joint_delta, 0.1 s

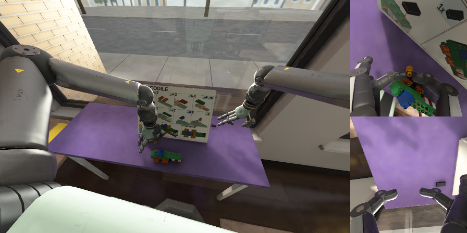R joints 106 31 -118 80 -72 17 48, 613 -240 85, -1 0 -100, 0 100 0, 43, tips 0 -31 129, 23 102 129, 0 29 130, -23 102 129. L joints 109 40 -124 122 -65 2 -62, 438 200 42, 0 0 -100, 64 -77 0, 9, tips 0 16 129, 23 -82 143, 0 -11 131, -23 -86 142. Torso joints 593. Base. Camera 133 17 609, 66 15 -74, 21 -98 0

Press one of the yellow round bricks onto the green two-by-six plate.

R500500500501500500500500t500500500i500500500m500500500r500500500 L523507513512483523507491t500498499i500494497m500504498r500496497 B500500500
